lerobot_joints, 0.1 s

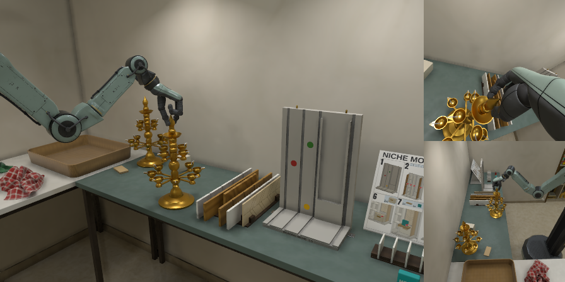R joints 17 31 98 -10 -93 13, 703 -203 1169, 0 0 -100, 83 -56 0, 4, tips 6 40 148, 34 73 151, 9 54 84, -13 50 74. Torso joints 827. Base. Camera -273 -1150 1484, 76 58 -29, 60 -80 -3
{"j1.pos": 16.6, "j2.pos": 31.2, "j3.pos": 98.0, "j4.pos": -10.1, "j5.pos": -93.4, "j6.pos": 13.5, "grip.pos": 4, "thumb_x.pos": 5.7, "thumb_y.pos": 39.8, "thumb_z.pos": 148.3, "index_x.pos": 33.5, "index_y.pos": 72.5, "index_z.pos": 150.7, "middle_x.pos": 8.5, "middle_y.pos": 53.8, "middle_z.pos": 84.5, "ring_x.pos": -13.5, "ring_y.pos": 49.9, "ring_z.pos": 74.3, "t1.pos": 826.9, "forward.pos": 0.0, "left.pos": 0.0, "turn_left.pos": 0.0}

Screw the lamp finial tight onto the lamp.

{"j1.pos": 16.5, "j2.pos": 31.2, "j3.pos": 98.1, "j4.pos": -10.3, "j5.pos": -93.7, "j6.pos": 13.5, "grip.pos": 0, "thumb_x.pos": 22.7, "thumb_y.pos": 51.8, "thumb_z.pos": 144.3, "index_x.pos": 25.5, "index_y.pos": 60.5, "index_z.pos": 145.7, "middle_x.pos": 8.5, "middle_y.pos": 53.7, "middle_z.pos": 84.5, "ring_x.pos": -13.4, "ring_y.pos": 49.9, "ring_z.pos": 73.5, "t1.pos": 827.0, "forward.pos": -0.1, "left.pos": 0.0, "turn_left.pos": 0.0}
